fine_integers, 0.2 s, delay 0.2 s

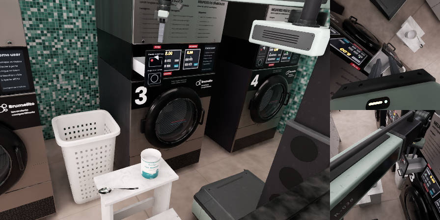R 553 415 1146, 5 2 -100, -82 57 -3, 26. Camera -522 1054 1331, 75 -50 -43, -51 -85 8
55258,41486,114598,-14372,27280,-95,2619

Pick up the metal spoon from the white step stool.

52581,47600,114707,-20416,22696,-350,2618
